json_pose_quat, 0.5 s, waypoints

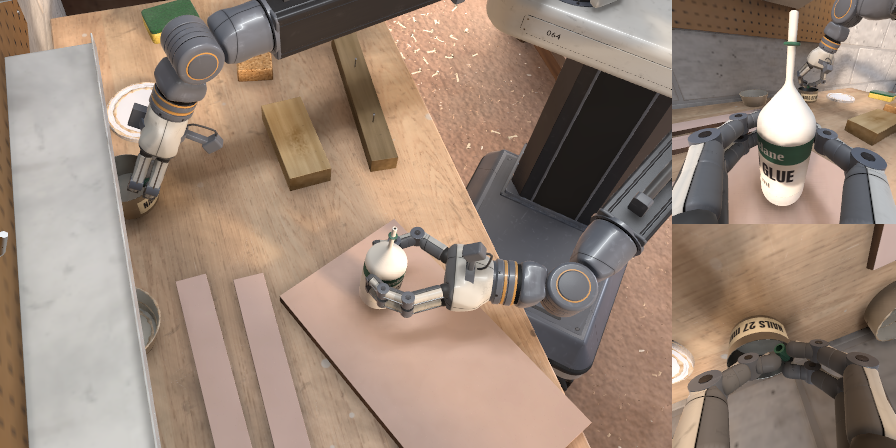R 713 -601 951, 38 -24 -89, 84 50 22, 2, tips 0 -11 129, 12 10 131, -12 5 130. L 681 -226 984, 32 -94 -9, -95 -32 -2, 42, tips 0 32 145, 12 -27 146, -12 -28 146. Camera 1107 -106 1780, -49 -22 -85, -47 88 5
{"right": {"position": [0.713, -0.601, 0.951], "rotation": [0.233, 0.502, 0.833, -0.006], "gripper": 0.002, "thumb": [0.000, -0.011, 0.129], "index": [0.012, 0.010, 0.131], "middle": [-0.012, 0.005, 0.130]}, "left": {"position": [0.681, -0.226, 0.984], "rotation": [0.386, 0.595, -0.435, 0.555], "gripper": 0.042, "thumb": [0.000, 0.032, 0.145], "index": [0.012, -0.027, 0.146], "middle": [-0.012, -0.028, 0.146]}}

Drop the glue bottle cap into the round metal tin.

{"right": {"position": [0.710, -0.647, 0.947], "rotation": [0.266, 0.497, 0.826, -0.010], "gripper": 0.000, "thumb": [0.000, -0.010, 0.129], "index": [0.012, 0.007, 0.129]}, "left": {"position": [0.681, -0.226, 0.985], "gripper": 0.026, "thumb": [0.000, 0.000, 0.133], "index": [0.012, 0.000, 0.136], "middle": [-0.012, -0.003, 0.137]}}
